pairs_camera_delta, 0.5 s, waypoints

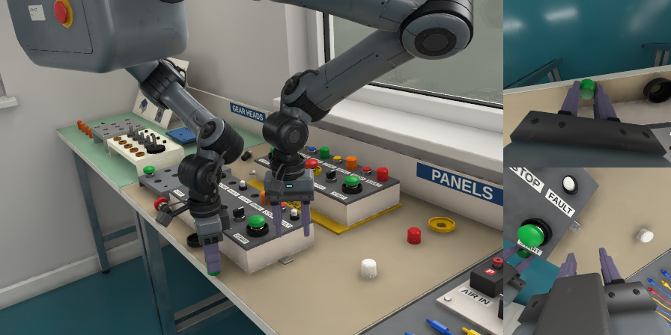R 84 125 1012, 10 92 37, 99 -5 -15, 45. L -84 204 1068, 10 92 37, -22 -35 91, 28. Base. Camera 601, -10 -92 -37

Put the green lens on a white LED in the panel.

R: position x=+0 y=+0 z=+0 | L: position x=-1 y=+1 z=+0 rotation rx=+0.0 ry=+0.1 rz=-0.1 grip=-27
